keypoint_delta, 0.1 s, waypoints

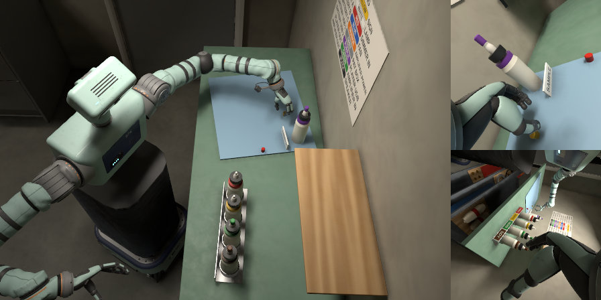R -305 1058 241, 76 53 -37, 43 0 90, 81, tips 13 -10 103, 18 89 104, 3 90 105. L 251 1223 1022, 0 100 -1, -78 0 63, 31, tips 12 -18 105, 20 -61 105, 5 -61 105. Base. Camera 1306, 0 83 55, 100 0 0

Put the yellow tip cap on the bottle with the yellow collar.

R499501500502498499502499499t500500500i500500500m500500500 L518516529504500498498500504t500500500i500500500 B500500499
